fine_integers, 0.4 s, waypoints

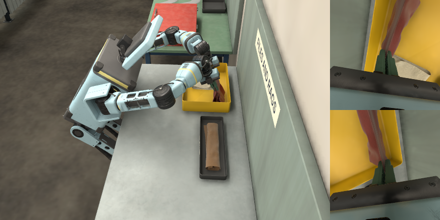R 664 -33 138, 45 6 -89, 89 -1 45, 4. L 665 85 135, 44 -6 -89, -90 -5 -44, 3. Base. Camera 563 -1549 1276, -10 75 -65, 99 11 -3
66423,-3302,13779,19839,19859,5339,393,66475,8502,13547,-20288,19559,-5353,306,0,0,0

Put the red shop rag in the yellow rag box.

59641,-3504,6794,21110,21346,3134,122,59642,8386,6527,-21582,21020,-3119,126,-4,0,0
